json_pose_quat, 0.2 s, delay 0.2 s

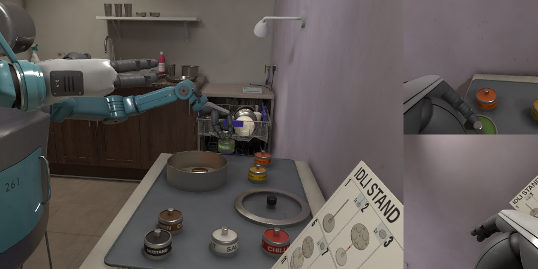R 445 -158 408, 19 98 9, 98 -18 -10, 96, tips 15 -12 123, 21 106 124, 4 106 125. L 642 449 106, 27 -49 -83, -88 -48 0, 3, tips 15 -33 124, 16 -58 125, 6 -44 69. Camera 606 -710 456, -4 96 -29, 100 5 2
{"right": {"position": [0.445, -0.158, 0.408], "rotation": [0.499, -0.540, -0.403, -0.545], "gripper": 0.096, "thumb": [0.015, -0.012, 0.123], "index": [0.021, 0.106, 0.124], "middle": [0.004, 0.106, 0.125]}, "left": {"position": [0.642, 0.449, 0.106], "rotation": [0.150, 0.823, -0.486, 0.252], "gripper": 0.003, "thumb": [0.015, -0.033, 0.124], "index": [0.016, -0.058, 0.125], "middle": [0.006, -0.044, 0.069]}}

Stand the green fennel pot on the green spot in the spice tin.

{"left": {"position": [0.630, 0.412, 0.147], "rotation": [0.124, 0.867, -0.405, 0.265], "gripper": 0.000, "thumb": [0.016, -0.043, 0.121], "index": [0.017, -0.048, 0.122], "middle": [0.006, -0.044, 0.064]}}
